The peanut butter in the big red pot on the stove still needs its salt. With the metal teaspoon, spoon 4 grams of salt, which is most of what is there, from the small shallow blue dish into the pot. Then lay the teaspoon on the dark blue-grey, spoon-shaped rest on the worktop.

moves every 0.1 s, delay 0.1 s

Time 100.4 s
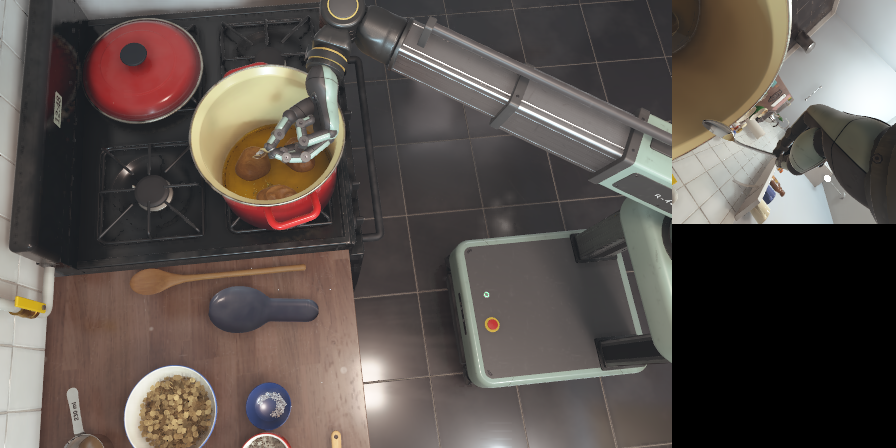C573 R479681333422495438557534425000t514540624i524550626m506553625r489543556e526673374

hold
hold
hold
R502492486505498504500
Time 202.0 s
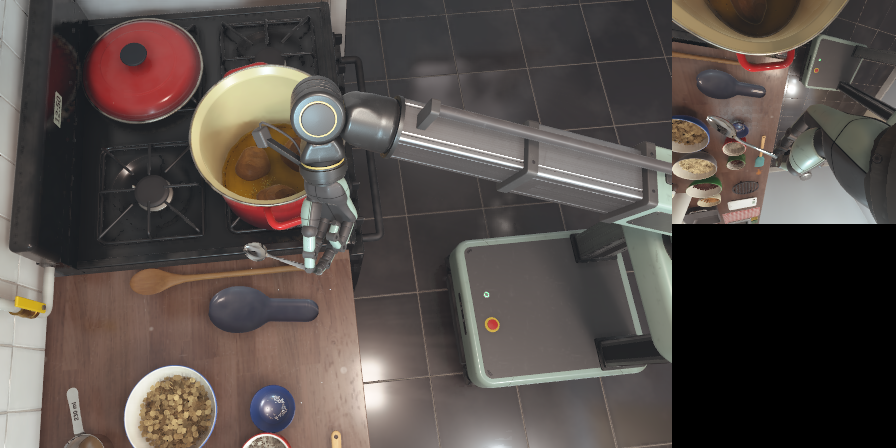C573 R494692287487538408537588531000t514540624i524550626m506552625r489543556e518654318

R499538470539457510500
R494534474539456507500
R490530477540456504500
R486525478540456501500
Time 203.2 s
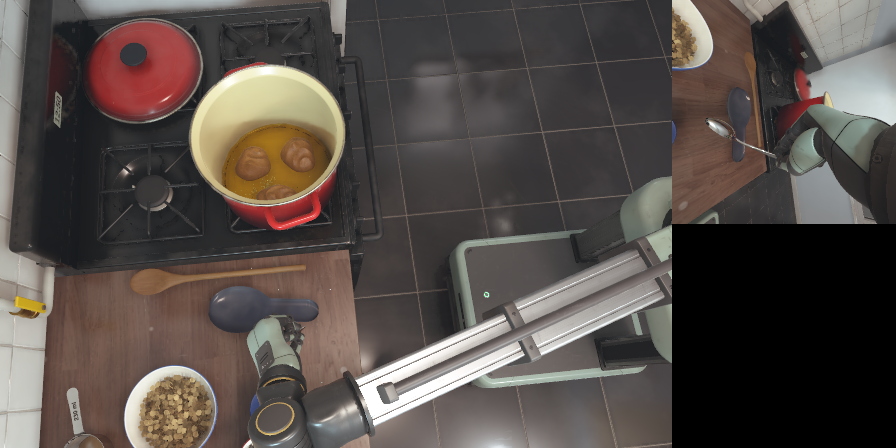C573 R483716264538579548423498564000t514540624i524550626m506552625r489543556e510678233

R472512458541459492500
R472517458540460492500
R475520459538462492500
R482524462536464493500
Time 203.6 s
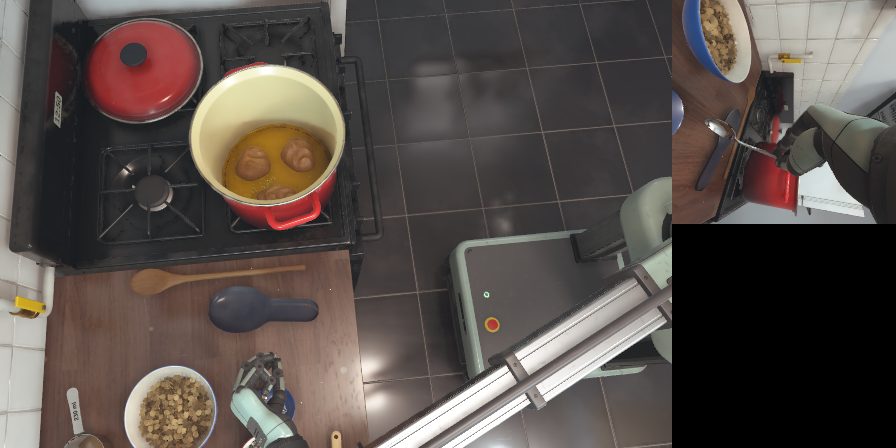C573 R474718252512545589403486520000t514540624i524550626m506552625r489543556e518697215

R488526467533467493500
R494527473528472494500
R497527480522477495500
R499527488514485497500
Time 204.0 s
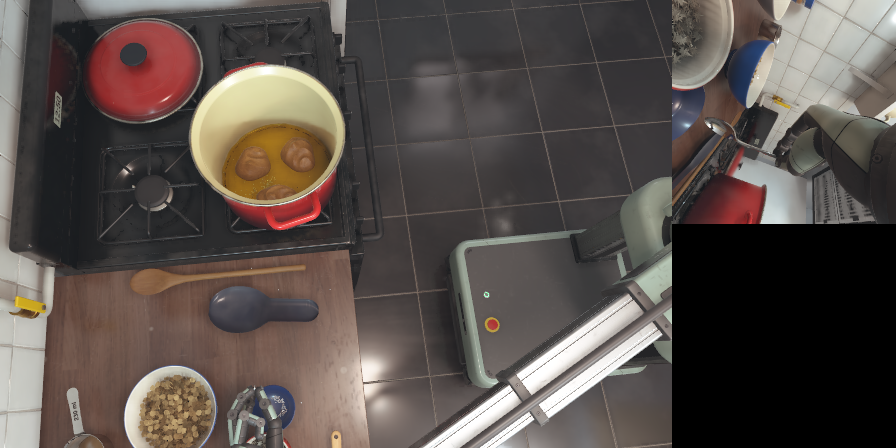C573 R469724241480510597402493481000t514540624i524550626m506552625r489543556e527715212

R499526495
R499522500
R499517501
R500513502499501500500
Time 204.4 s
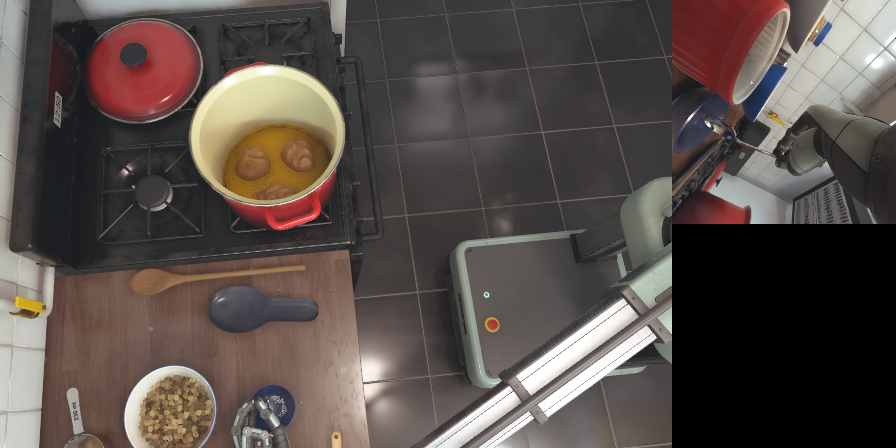C573 R468732239471502596404497471000t514540624i524550626m506552625r489543556e530724213

R500509503499505499500
R500506504497512499500
R500504506496518498500
R501504508494522497500
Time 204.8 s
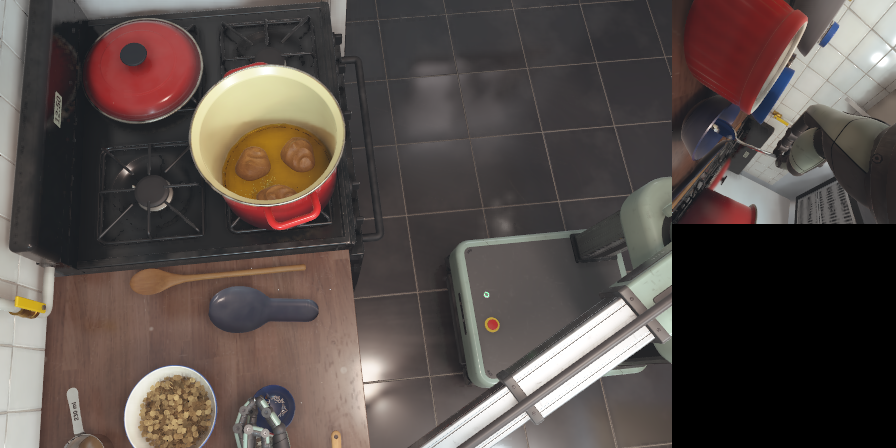C573 R469735240478503597403497478000t513540624i524550626m506552625r489543556e526725210

R501503510492522497500
R501503512490521496500
R500502513488518496500i497489495m500494497
R500503514486515495500
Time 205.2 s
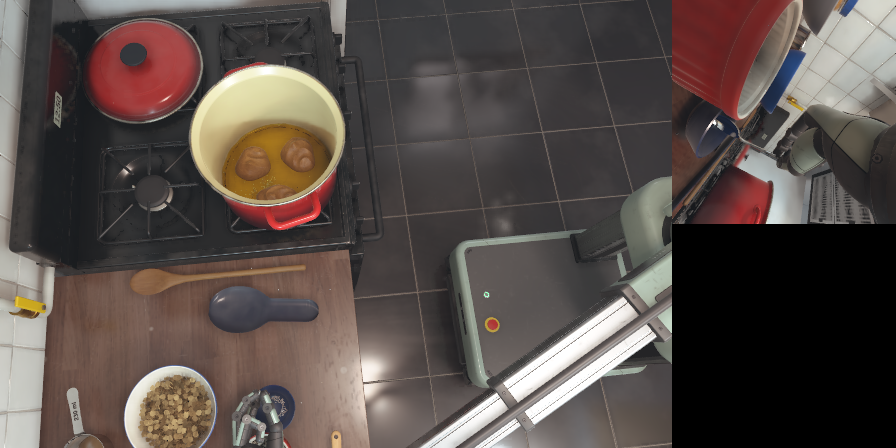C573 R470735243501512599400499501000t512540624i524550626m506552625r489543556e516721207

R499504515484512494500
R497506516481509492500
R495507517478506490500t507516494
R494509516476503490500
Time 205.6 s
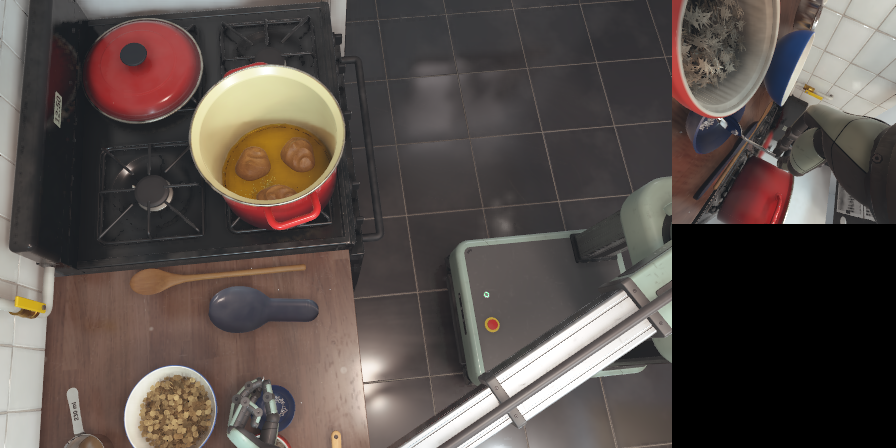C573 R470737248515528595401508514000t511540624i524550625m506552625r489543556e510713211

R495509517474501491500i497491496m499492496
R500510520470503494500
R505514522467506498500
R512515521466510503500
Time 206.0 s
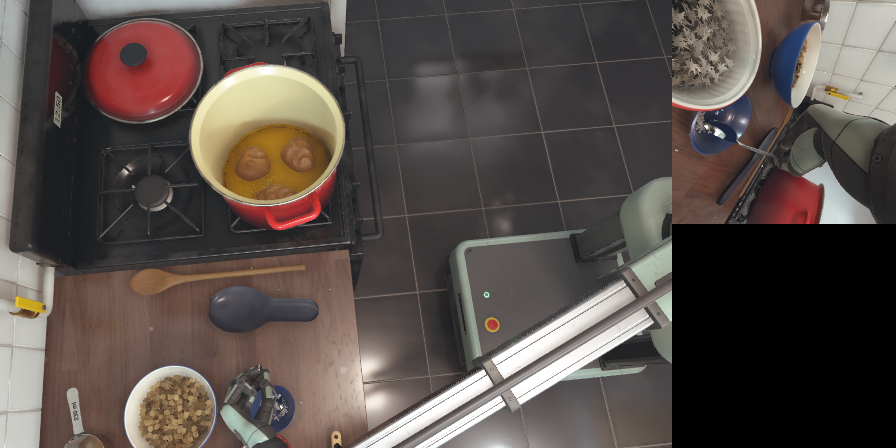C573 R469742252522552582403522512000t512540624i523549625m506553625r489543556e506703224

R516515518468513507500
R515513513474514504500t508516494
R510510509481514497500
R502508504488512487500t508514495i498492496m500494497
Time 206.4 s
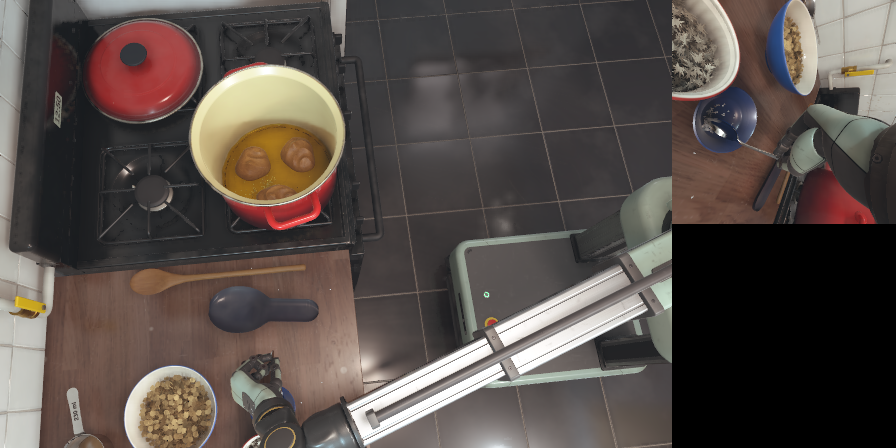C573 R474748257529577557404523518000t512540624i523549625m506552625r489543556e508698238

R497506503492511480500t507512496i499493497m500496497
R497505503492511477500i498492497m500495497
R500503504491512479500t507514495i498491496m500494497
R506503506488515483500t506516494i497490496m500492497
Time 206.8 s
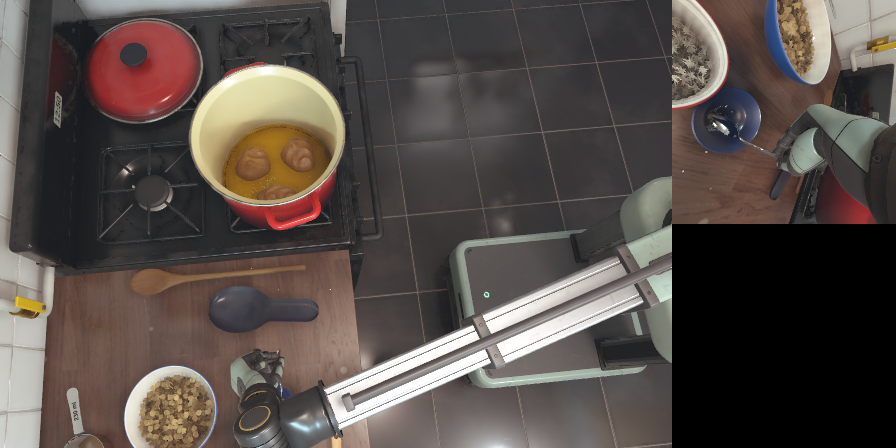C573 R475750257551574544414543526000t513539624i524550625m506553625r489543556e494697241

R511502507486518487500t506517493m499492496
R515503508484521490500
R518503508484524491500t506517494
R519505508484525492500
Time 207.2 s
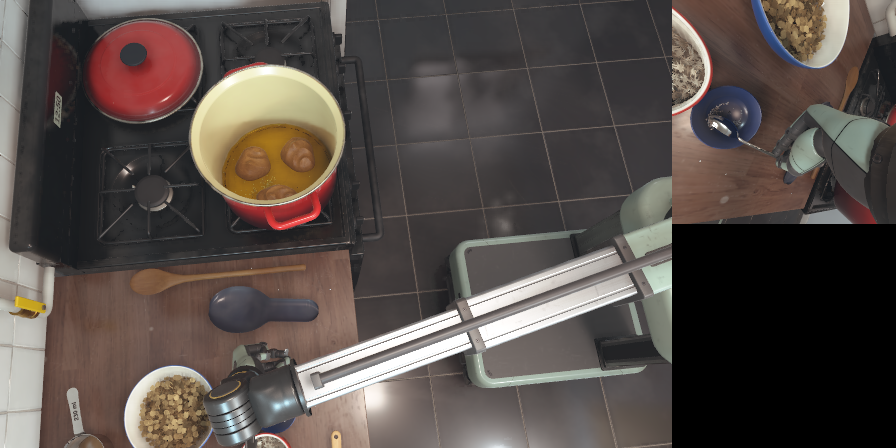C573 R479751258568570521428560534000t513540624i525550625m506552625r489543556e488696252

R519506507484526491500
R518506506483527490500
R518505504482528488500
R517502502479530486500
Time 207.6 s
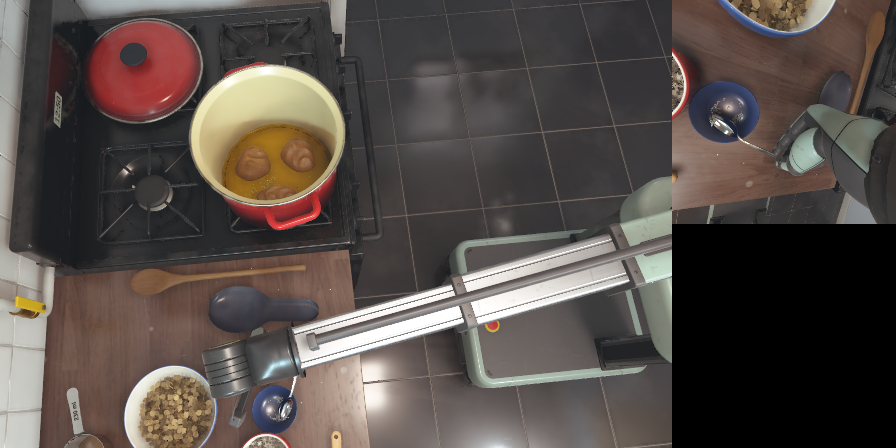C573 R485753259576563488446573541000t514540624i525550626m505552625r489543556e487699266

R516498499476530485500
R514495496476529486500t506517493i496489495m500494497
R512494495478526488500
R508495496485518492500
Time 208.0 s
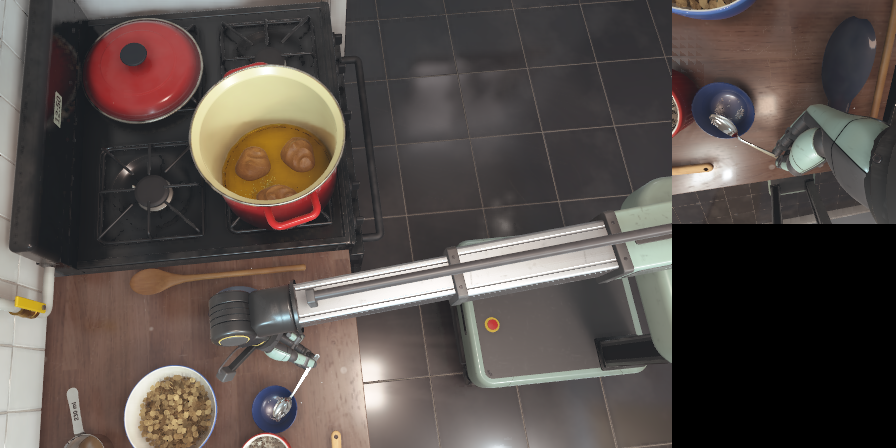C573 R490752257575543449471590534000t514540624i525550625m506552625r489543556e488704282

R504496497491510496500
hold
R500499500t506512497i496492497m500496498
hold
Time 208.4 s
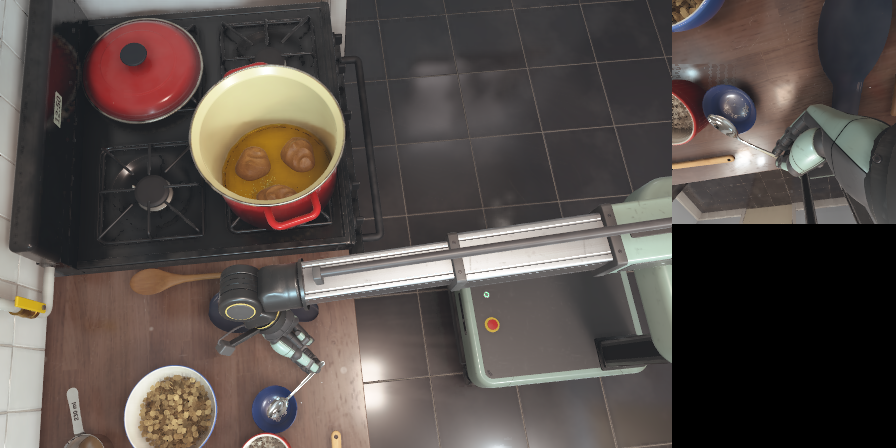C573 R492750255570533437480594527000t514540624i525550625m506552625r489543556e489705286

Rt506512496
Ri497490496
hold
R501499501
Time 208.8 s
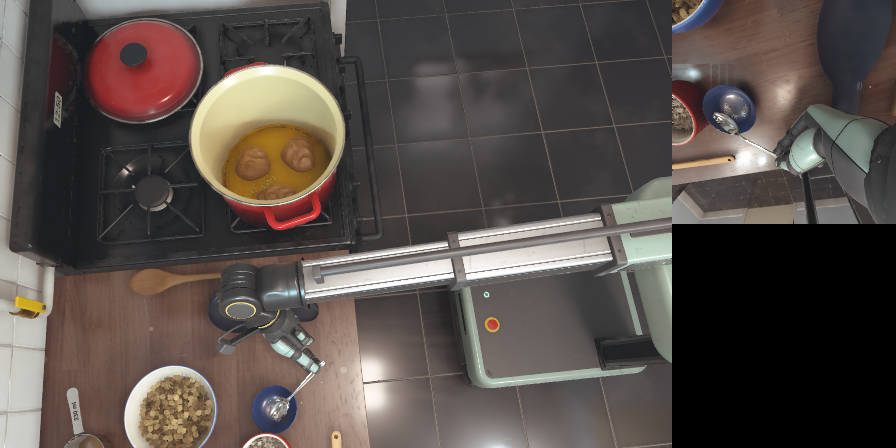C573 R492751256570533436480594527000t515540624i523551626m506552625r489543556e489705286

hold
hold
hold
hold
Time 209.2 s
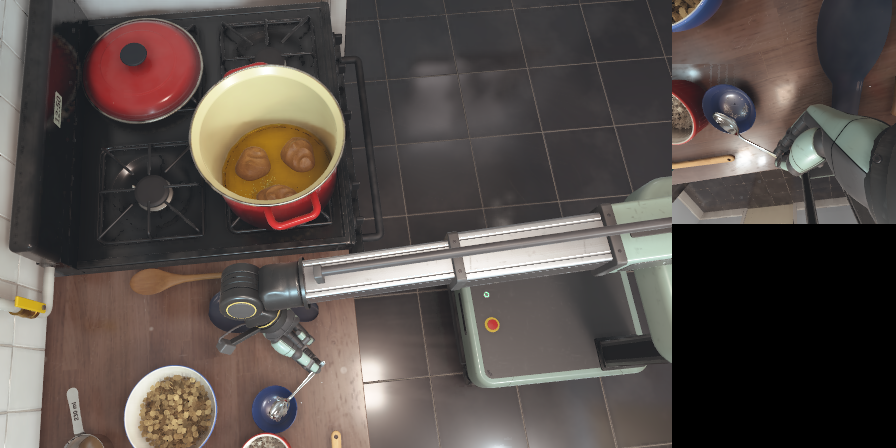C573 R492750256570533436480594527000t515539624i523551626m506552625r489543556e489705286

hold
hold
Rt504512496
hold
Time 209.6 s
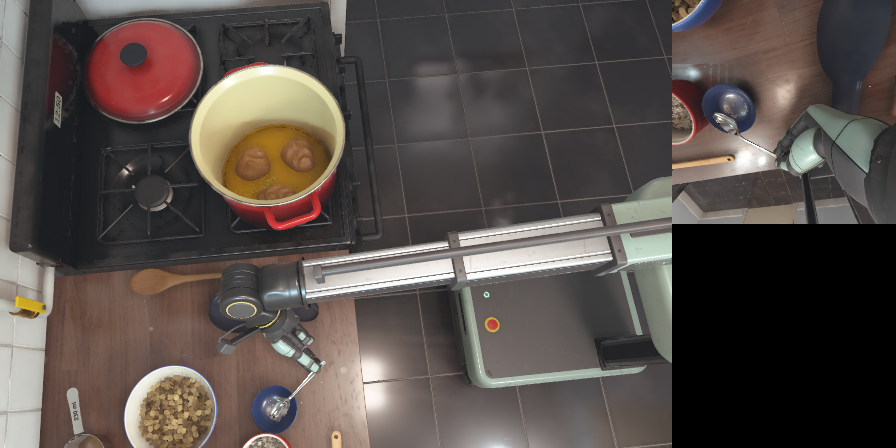C573 R492750256570533436480594527000t515539624i523551626m506552625r489543556e489705286

hold
hold
hold
hold
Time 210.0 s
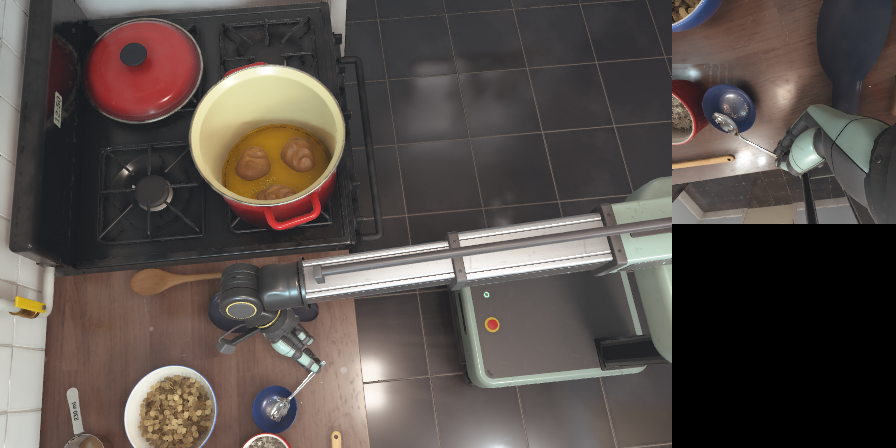C573 R492750256570533436480594527000t515539624i523551626m506552625r489543556e489705286

hold
hold
R508491496495512498500
R515483490490524496500
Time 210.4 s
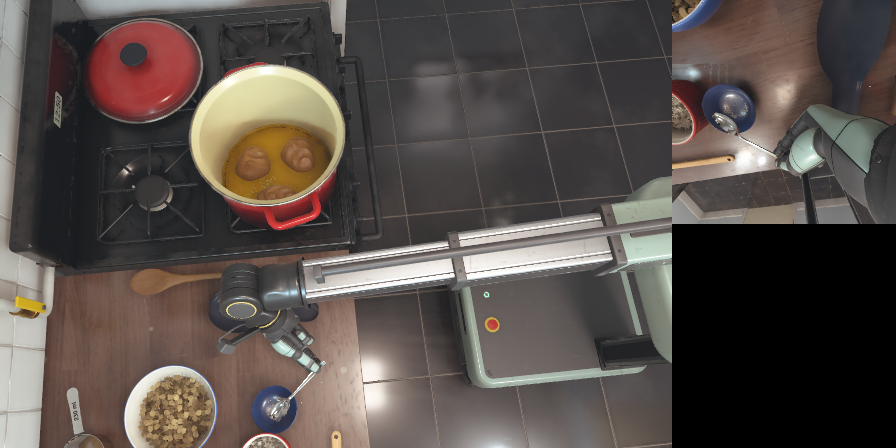C573 R492750256570533436480594527000t515539624i523551626m506552625r489543556e490705287

R521477484485535495500t503513496
R522476480482540496500t503515494i498489495m499495497
R518478474480545499500t504517494i498488495m499494497
R513480469479549501500t504518493
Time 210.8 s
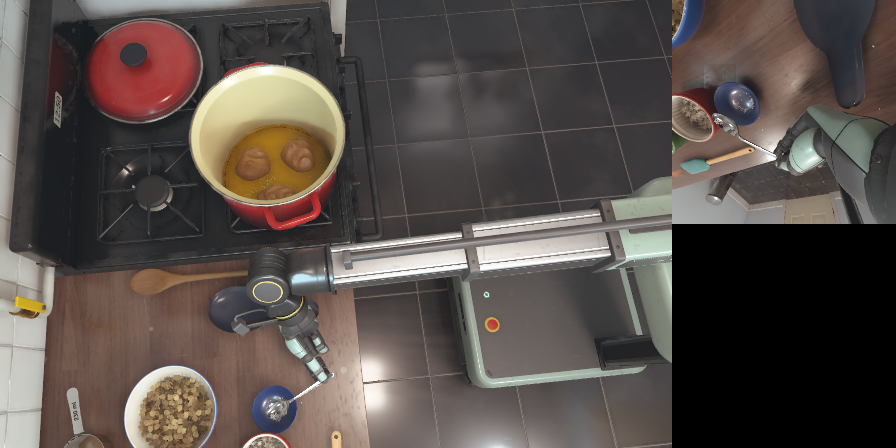C573 R497744249543519411493598517000t514540624i523550626m506552625r489543556e509705294

R507478468481549503500
R502474472485546504500i496490495
R499463484491539505500
R498452498495532505500
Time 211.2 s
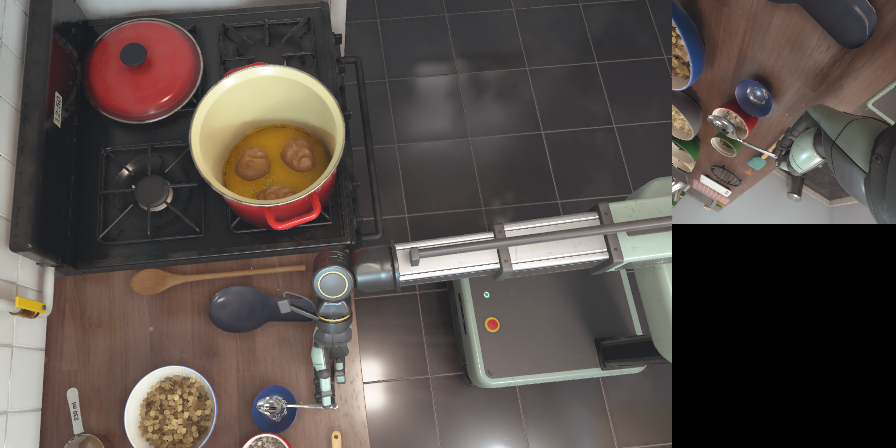C573 R498736239492500400495600501000t514540624i524550625m505552625r489543556e534704292

R498440515498525504500
R498433529500521503500
R497434540500518502500
R497439548500517501500
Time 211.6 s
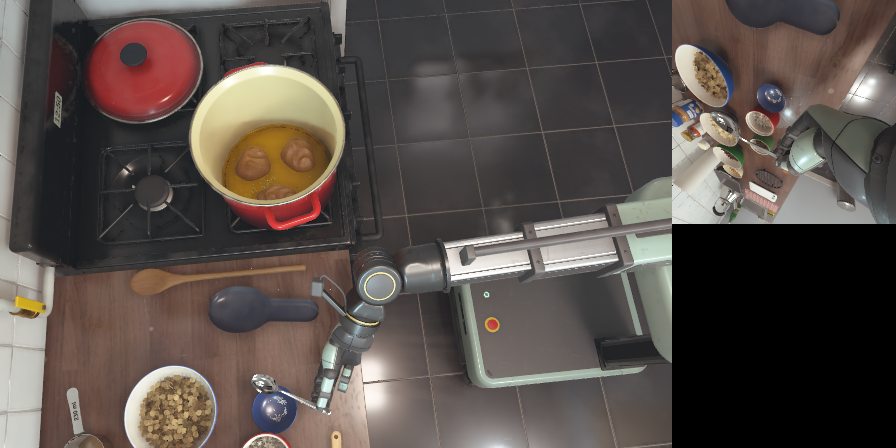C573 R496717244464498407491600501000t514540624i523551625m505552625r489543556e545688294

R496449557500515501500
R496458565499515500500
R496466575499513499500
R496471583498513498500
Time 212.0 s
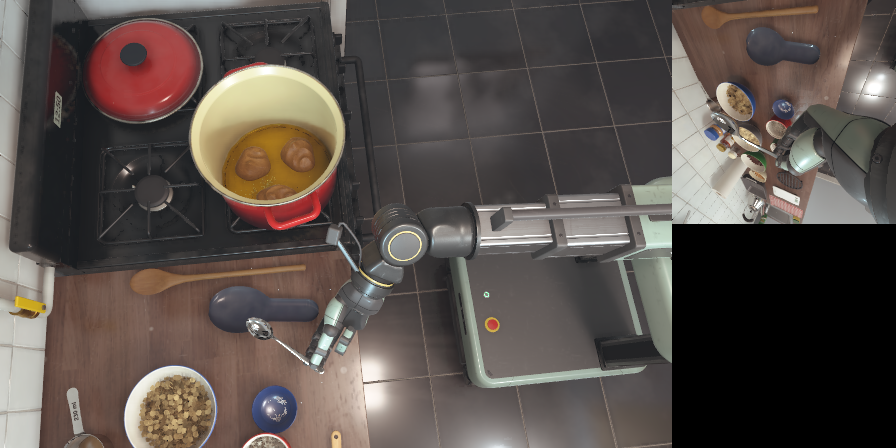C573 R494701262449498414491600503000t514540624i523551625m505552625r489543556e550676307

R496475587498511498500
R496480587497510497500
R496484584496508493500
R496486579494507489500
